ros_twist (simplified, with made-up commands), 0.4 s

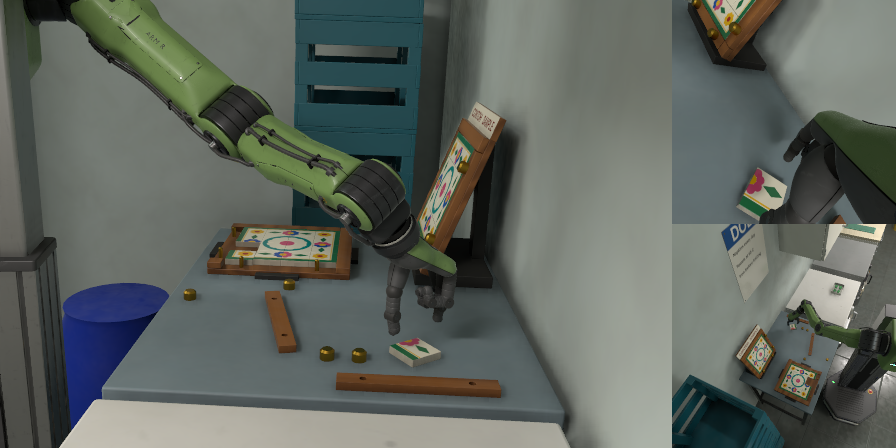R -243 -657 897, 2 0 -100, 46 -89 1, 42, tips 15 8 125, 15 86 126, 6 43 74, -10 40 66. Base. Camera -1105 -427 1283, 95 -12 -27, -12 -99 3

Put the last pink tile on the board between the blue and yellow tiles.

twist: {linear: {x: -0.006, y: 0.002, z: -0.072}, angular: {x: -0.01, y: 0.11, z: -0.03}}
gripper: {position: 0.042}
thumb: {thumb_x: 0.000, thumb_y: 0.000, thumb_z: 0.000}
index: {index_x: 0.000, index_y: 0.000, index_z: 0.000}
middle: {middle_x: 0.000, middle_y: 0.000, middle_z: 0.000}
ring: {ring_x: 0.000, ring_y: 0.000, ring_z: 0.000}
cmd_vel: {linear: {x: 0.000, y: 0.000}, angular: {z: 0.000}}
